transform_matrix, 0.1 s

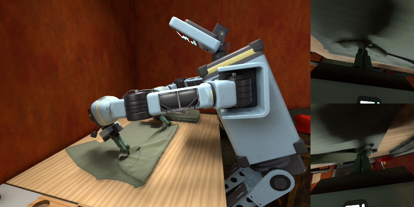R 414 -219 37, -77 0 -63, 0 -100 -1, 4. L 512 227 45, -62 1 -78, -1 -100 0, 4. Base. Camera 145 919 427, 29 -93 -21, -95 -30 1
right matrix: 0.634 0.000 -0.773 0.414 0.004 -1.000 0.004 -0.219 -0.773 -0.006 -0.634 0.037; gripper: 0.004
left matrix: 0.782 -0.011 -0.623 0.512 -0.008 -1.000 0.008 0.227 -0.623 -0.001 -0.782 0.045; gripper: 0.004
base: 0.000 0.000 0.000

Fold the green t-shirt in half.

right matrix: 0.664 0.000 -0.748 0.401 0.001 -1.000 0.001 -0.219 -0.748 -0.001 -0.664 0.046; gripper: 0.003
left matrix: 0.801 -0.011 -0.598 0.489 -0.008 -1.000 0.008 0.228 -0.598 -0.002 -0.801 0.068; gripper: 0.002
